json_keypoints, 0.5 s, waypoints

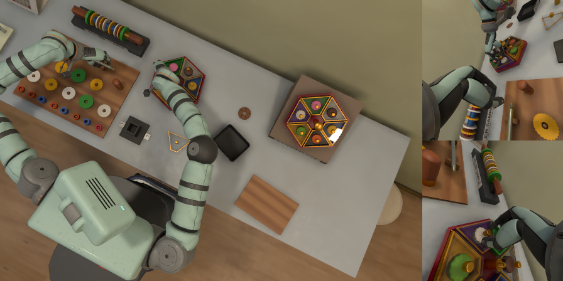R 624 129 65, 1 -2 -100, 71 71 -1, 10, tips 12 23 104, 13 56 105, 6 36 56. L 539 312 149, 0 0 -100, -69 72 0, 11, tips 13 -22 105, 13 -57 106, 6 -36 62. Base. Camera 302 -224 1279, 15 5 -99, 46 -89 2
{"right": {"points": [623.6, 131.2, 185.3, 613.5, 118.6, 65.4, 634.9, 140.1, 65.2], "thumb": [12.4, 23.2, 104.4], "index": [13.1, 55.9, 104.9], "middle": [5.7, 36.3, 55.8]}, "left": {"points": [539.6, 311.8, 268.8, 528.5, 323.1, 148.8, 550.3, 300.4, 148.8], "thumb": [12.8, -22.3, 104.7], "index": [12.8, -56.7, 105.9], "middle": [5.6, -36.0, 62.2]}, "base": [0.0, 0.0, 0.000]}

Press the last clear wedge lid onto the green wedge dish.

{"right": {"points": [616.3, 83.3, 237.1, 606.0, 71.9, 117.2, 627.1, 93.2, 117.1], "thumb": [12.5, 22.9, 104.5], "index": [13.1, 55.7, 104.9], "middle": [5.7, 36.3, 62.2]}, "left": {"points": [507.9, 202.2, 257.7, 494.9, 213.5, 137.9, 516.8, 190.6, 137.6], "thumb": [13.0, -21.7, 104.7], "index": [12.8, -56.5, 105.8], "middle": [5.6, -36.1, 62.4]}, "base": [-0.7, 0.7, 0.000]}
